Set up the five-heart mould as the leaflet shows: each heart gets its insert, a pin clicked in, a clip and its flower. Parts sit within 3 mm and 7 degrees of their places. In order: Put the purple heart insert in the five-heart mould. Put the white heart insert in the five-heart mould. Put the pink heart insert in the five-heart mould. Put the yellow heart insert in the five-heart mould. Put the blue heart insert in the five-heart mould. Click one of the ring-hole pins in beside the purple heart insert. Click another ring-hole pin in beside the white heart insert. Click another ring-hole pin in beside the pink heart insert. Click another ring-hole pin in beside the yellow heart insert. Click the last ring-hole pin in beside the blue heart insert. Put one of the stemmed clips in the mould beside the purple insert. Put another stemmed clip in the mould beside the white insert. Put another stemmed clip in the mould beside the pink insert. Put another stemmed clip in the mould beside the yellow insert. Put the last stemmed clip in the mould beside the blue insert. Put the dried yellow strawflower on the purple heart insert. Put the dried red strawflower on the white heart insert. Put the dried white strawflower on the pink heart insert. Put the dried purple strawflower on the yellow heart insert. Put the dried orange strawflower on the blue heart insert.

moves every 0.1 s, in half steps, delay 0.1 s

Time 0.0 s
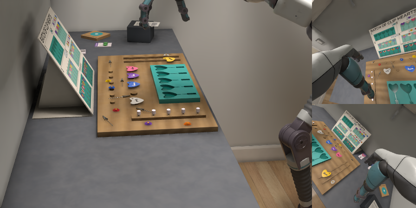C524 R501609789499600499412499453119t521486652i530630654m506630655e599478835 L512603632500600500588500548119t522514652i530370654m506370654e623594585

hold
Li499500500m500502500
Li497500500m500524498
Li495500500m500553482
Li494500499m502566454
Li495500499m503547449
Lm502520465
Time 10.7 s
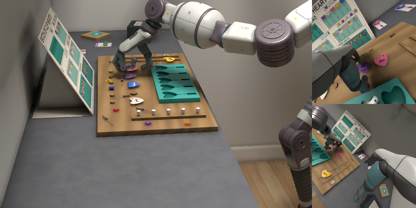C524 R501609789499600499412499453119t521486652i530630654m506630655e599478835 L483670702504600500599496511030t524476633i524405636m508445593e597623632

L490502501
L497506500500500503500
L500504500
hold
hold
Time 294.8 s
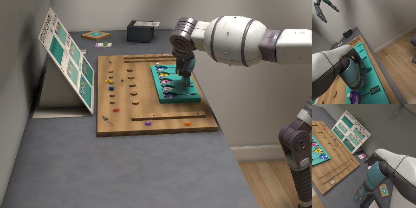C524 R501609789499600499412499453119t521486652i530630654m506630655e599478835 L529669669499600507510507401000t525457634i528432636m509445584e627611588

hold
hold
L499506501500498503500
L499512501500496506500
L500512500
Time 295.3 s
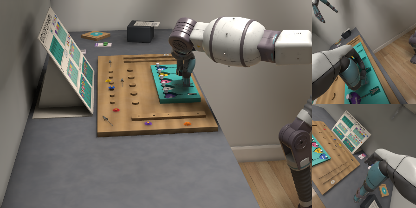C524 R501609789499600499412499453119t521486652i530630654m506630655e599478835 L529671670498600507509507401000t525457634i528432636m509445584e627612588

L500508500
hold
hold
Lt500497498i500503499
L500500500t500499500i500501500
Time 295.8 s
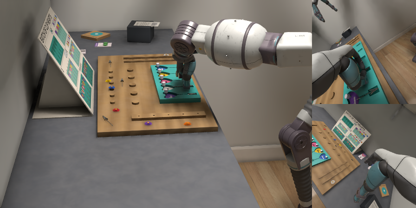C524 R501609789499600499412499453119t521486652i530630654m506630655e599478835 L529672670497600507510507401000t525457634i528432636m509445584e628613588

Lt500501500i500499500
hold
Lt500502500i500498500
Li500498500
Lt500504500i500497500
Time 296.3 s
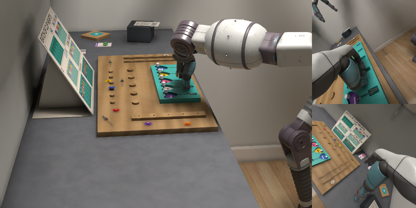C524 R501609789499600499412499453119t521486652i530630654m506630655e599478835 L529672670497600507510507401000t525458633i528431636m509445584e628613588

Lt500506500i499494499m500500503
Li499494500m500501506
Lt500504500i499496500m500500507
L500498500t500504500i500497500m500500505
L500492500i500498500m500500503
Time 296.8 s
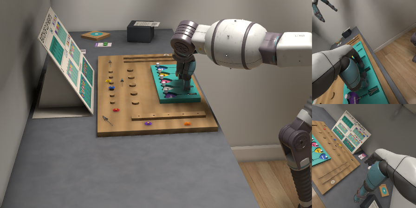C524 R501609789499600499412499453119t521486652i530630654m506630655e599478835 L529672670497600507510507401009t524464633i527424636m509446590e628613588

L497486500500498500500t499500500
L490478504500490500500t500497500m500500501
L476474509500480500500t500496500
L457474516500464500500e487478501
L440476524501450499500t500498500
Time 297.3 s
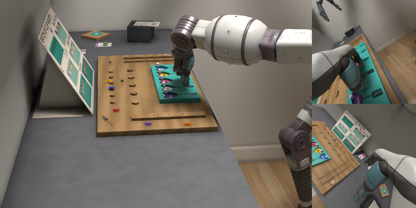C524 R501609789499600499412499453119t521486652i530630654m506630655e599478835 L526667671496600506518507402010t524464633i527422635m509446592e627611588

L426484529501438499500
L417496532500432500500
L413500533500430500500e462500530
L414498534501428501500e461520543
L416500533501428501500
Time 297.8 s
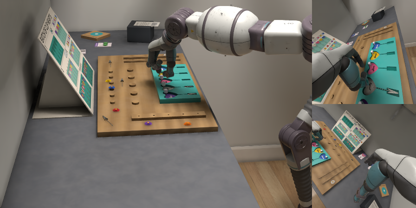C524 R501609789500600500412499453119t521486652i530630654m506630655e599478835 L504664679497600505573506432008t524462633i527422635m509446592e616608596

L413498533500428503500
L414504534500428503500
L416512536498428504500e440512582
L424520530498436504500e443506582
L438522525498448504500e453510578
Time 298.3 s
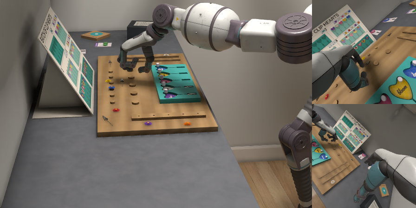C524 R501609789499600500412499453119t521486652i530630654m506630655e599478835 L481666687495600504600506492008t524462633i527422635m509446592e601611615

L458520517497464503500
L476512509497478503500
L489508503
L496502501499496501500
L500500500
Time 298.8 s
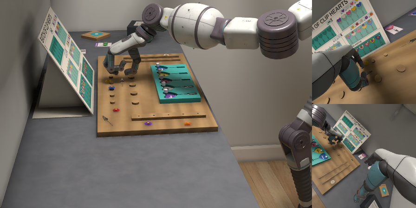C524 R501609789499600499412499453119t521486652i530630654m506630655e599478835 L472669690493600502599506516008t524462633i527422635m509446592e596613625

hold
L500502500
L500510500
L501518501
L501524501
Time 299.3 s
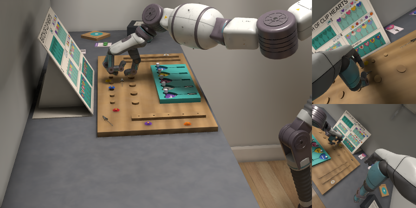C524 R501609789499600499412499453119t521486652i530630654m506630655e599478835 L472670690493600501598507516008t524462633i527422635m509446592e596614625

L500524500
L500522500
L501514501
L500506500
L500502500
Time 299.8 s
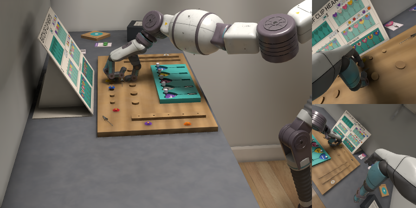C524 R501609789499600499412499453119t521486652i530630654m506630655e599478835 L473676691493600501598507516008t524462633i527422635m509446592e597617626

hold
Lt500499500i500502500
Lt500496500i500505500
Li500505500
Lt500496500i500505500
Lt500497500i501505500
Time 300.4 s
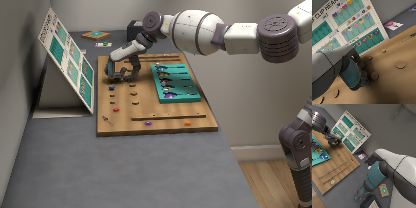C524 R501609789499600499412499453119t521486652i530630654m506630655e599478835 L473676691493600501598507516002t524459633i527427636m509446592e597617626

Lt500497500i501505500
Lt500497500i501505500
Lt500501500i500501500
Lt500499498i500502498m500500499
Lt500498498i500503498m500500496
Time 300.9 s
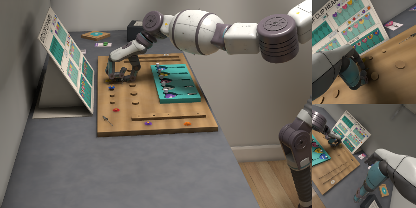C524 R501609789499600499412499453119t521486652i530630654m506630655e599478835 L473676691493600501598507516000t524457634i528431636m509446592e597617626

Lt500496499
Lm500500496
Lm500500496
Lm500500496
Lt501497499m500500497
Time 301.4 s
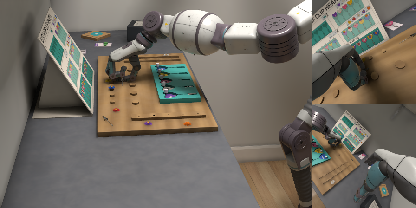C524 R501609789499600499412499453119t521486652i530630654m506630655e599478835 L473676691493600501598507516000t524457633i527431636m509445587e597617626

hold
L500494500
L501484499501502501500m500500501
L510474499500508503500e505484476
L524470496500518500500
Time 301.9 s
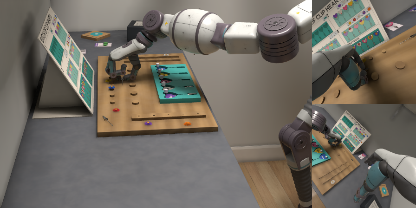C524 R501609789500600499412499453119t521486652i530630654m506630655e599478835 L473674691493600502598507516000t524457634i527431636m509445584e597616625

L543470496499534499500
L560470493500546500500
L575468492501556499500
L582470491500564497500e546466421
L584482492500568497500e546466429
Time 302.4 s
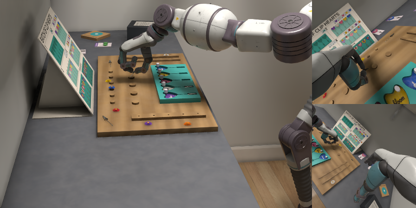C524 R501609789500600499412499453119t521486652i530630654m506630655e599478835 L486666690492600502598508482000t524457634i527431636m509445585e605611610

L584494492501568499500m500500499e543476440
L584502492503566497500
L584502492503566497500
L584504492503566497500m500500499
L582512494500566497500
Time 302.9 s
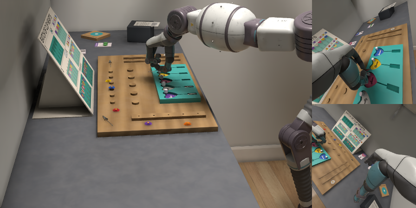C524 R501609789499600499412499453119t521486652i530630654m506630655e599478835 L511664688494600505564508424000t524457634i527431636m509445584e618606593

L572522495500558497500
L560526496502548496500
L541522497502534496500e507514502
L524516499501520499500e501506501
L511508500501510499500
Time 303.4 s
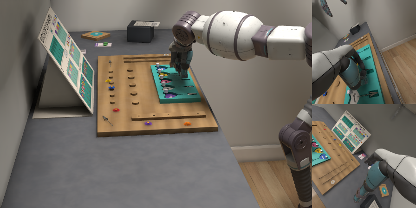C524 R501609789499600499412499453119t521486652i530630654m506630655e599478835 L527669686497600507526507404000t524457634i527431636m509445583e623611591

L506504500500504497500t500498499
Lm500500501
hold
L499502501500498500500
L497506500500490500500
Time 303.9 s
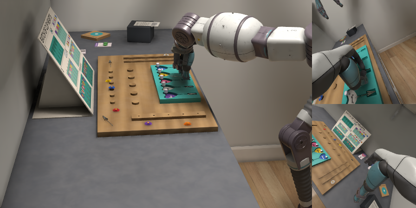C524 R501609789499600499412499453119t521486652i530630654m506630655e599478835 L528670686498600507524507403000t524457634i527431636m509445584e622611591

L497510500499484499500
L497510500499488499500
L499506501
hold
L500502500
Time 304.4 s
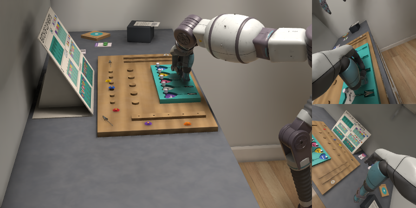C524 R501609789499600499412499453119t521486652i530630654m506630655e599478835 L527672687499600506532506405000t524457634i527431636m509445584e623612591

hold
hold
L500498500i500502499m500500501
Lt500499500i500501500
Lt500501500i500499500m500500499
Lm500500499
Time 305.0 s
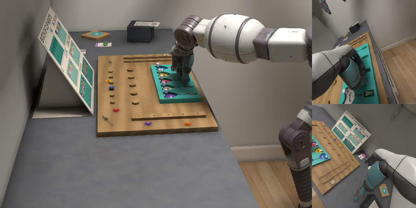C524 R501609789499600499412499453119t521486652i530630654m506630655e599478835 L527672686498600506532506405000t524457634i527431636m509446585e623611591

Lt500502500i500498500
Lt500504500i499494500m500500504
Li499493500m500500506
Lt500502500m499500506
L500498500t500499500i500499500m499500504
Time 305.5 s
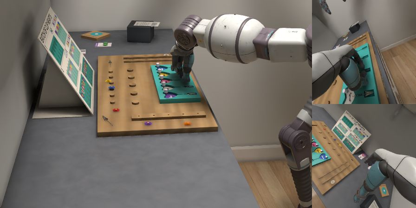C524 R501609789499600499412499453119t521486652i530630654m506630655e599478835 L527672686498600506532506405004t524461634i527426636m509446588e623611591

L500492500t500501500i500498500m500500503
L499484501m500500502
L488476511500492500500
L474472522500484500500
L454472538500472500500e467476517
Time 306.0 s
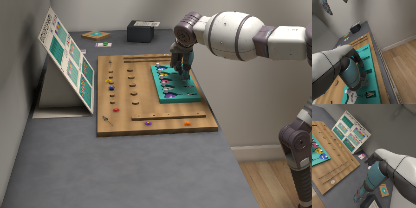C524 R501609789499600499412499453119t521486652i530630654m506630655e599478835 L525668688498600506535507407007t524462634i526422636m508446593e621609592

L435474553500460500500e454474530
L422482566500452500500e442480546
L414494573500448500500e439490561
L409500575500444503500e436496572
L407500577500444503500e435504583
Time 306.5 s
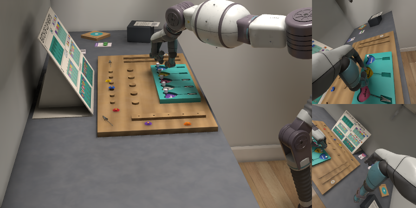C524 R501609789499600500412499453119t521486652i530630654m506630655e599478835 L506663704498600505570506429007t524462634i526422636m508446593e605605606

L409502575500444503500e438510594
L409500575500444503500e439512604
L409500578498444504500e440510617
L409502578498442504500e443508631
L407504577498442504500e446502644
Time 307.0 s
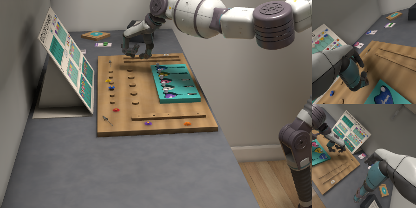C524 R501609789500600500412499453119t521486652i530630654m506630655e599478835 L483663722496600505595505468007t524462634i526422636m508446593e591607629

L410514574498444504500e455498656
L420522567497452506500
L435526556497460506500
L455524537497470503500
L474514522497482503500
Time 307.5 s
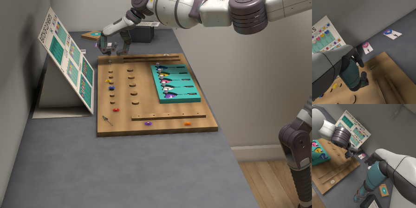C524 R501609790500600500412499453119t521486652i530630654m506630655e599478835 L460667740495600503599505515007t524462634i526422636m508446593e580606669

L488508508
L497504500498498504500
hold
hold
L500512500
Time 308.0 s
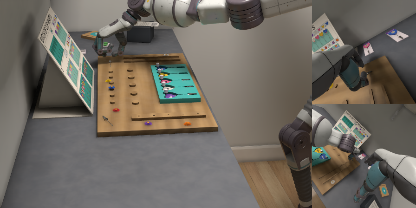C524 R501609789499600499412499453119t521486652i530630654m506630655e599478835 L457669743493600501597507523007t524462634i526422636m508446593e579606679

L501520501
L500526503
L499526501
L500522500e500498503
L501514499e496492496
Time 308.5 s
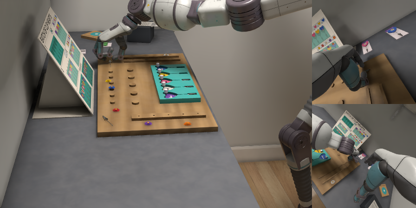C524 R501609789499600499412499453119t521486652i530630654m506630655e599478835 L457675743493600501597507523007t524462634i526422636m508446593e580607681

L501506499e499494496
Li500500499
hold
Lt500498500i500502499
Lt500496500i500505500
hold
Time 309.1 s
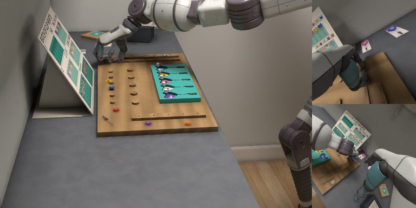C524 R501609789499600499412499453119t521486652i530630654m506630655e599478835 L457676743493600501597507523006t524461633i526423635m508446593e579607681

Lt500496500i500504500
Li501505500
Lt500497500
Lt500497500i501505500
Lt500500501i499500500
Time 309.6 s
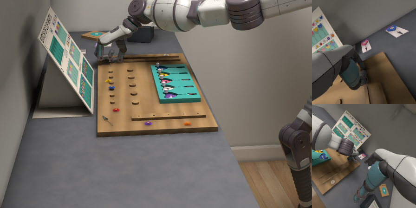C524 R501609789499600499412499453119t521486652i530630654m506630655e599478835 L457676743493600501597507523000t524456633i528430635m508446593e579607680

Lt500499499i500502499m500500499
Li500502498m500500496
Lt500497499i500504499
Lm500500496
Lm500500496
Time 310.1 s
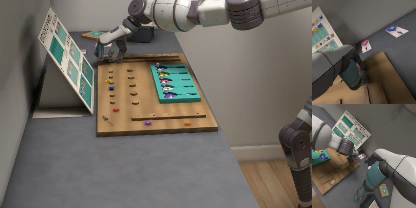C524 R501609789499600499412499453119t521486652i530630654m506630655e599478835 L457676743493600501597507523000t524457633i527431636m508446589e579607680

Lm500500496
hold
L500502500i501503498m500500497
L500494500
L501486499500502500500
